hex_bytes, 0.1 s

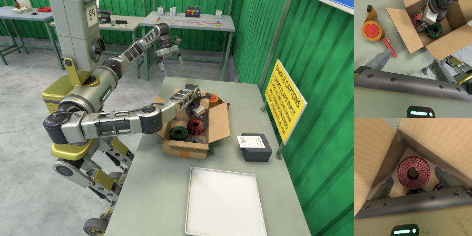R 120 681 815, 21 97 16, 61 0 -80, 108. L -7 480 984, 30 90 -32, -74 0 -67, 110. Base. Camera 753, 2 63 77, 100 -2 0

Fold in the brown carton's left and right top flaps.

83A8006D8800800800049800800800800800800000800800800
